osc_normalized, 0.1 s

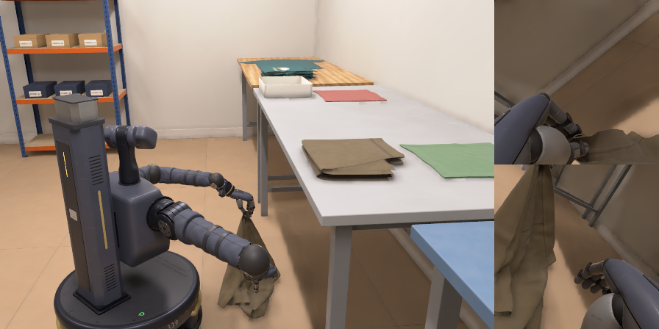R 410 -315 191, 25 22 -94, 94 18 29, 75, tips 15 2 124, 21 92 126, 4 92 125, -13 92 122, -27 92 108. L 620 -58 333, 15 -15 -98, -70 68 -21, 0, tips 16 -38 126, 18 -53 126, 5 -50 127, -13 -47 121, -28 -49 109. Base. Camera -765 -1294 1230, 70 63 -33, 66 -75 -1

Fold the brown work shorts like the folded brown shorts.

[-0.001, -0.002, 0.000, 0.000, 0.000, 0.000, -0.57, 0.000, 0.000, 0.000, 0.000, 0.000, 0.000, 0.000, 0.000, 0.000, 0.000, 0.000, 0.000, 0.000, 0.000, 0.000, 0.001, -0.002, -0.001, 0.000, 0.000, 0.000, 1.00, 0.000, 0.000, 0.000, 0.000, 0.000, 0.000, 0.000, 0.000, 0.000, 0.000, 0.000, 0.000, 0.000, 0.000, 0.000, 0.000, 0.000, 0.000]
